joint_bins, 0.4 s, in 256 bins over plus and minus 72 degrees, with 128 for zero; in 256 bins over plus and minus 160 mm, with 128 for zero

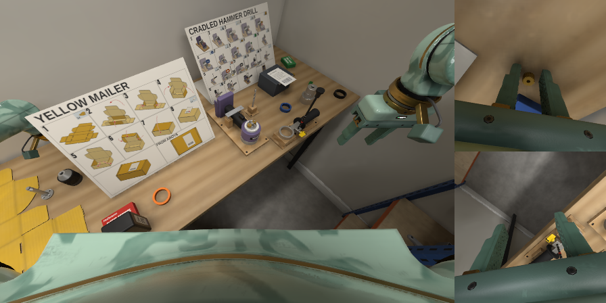R joints 114 76 -108 130 127 -105 86, 346 -325 219, 0 1 -100, 0 100 1, 61. L joints 53 66 -67 65 107 -76 -7, 455 552 13, 10 -5 -99, 40 91 0, 25. Torso joints 394. Base. Camera 115 -1 555, 51 -1 -86, -1 -100 0

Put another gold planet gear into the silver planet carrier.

128 128 128 128 128 128 128 142 128 129 128 129 128 127 129 58 128 128 128 128
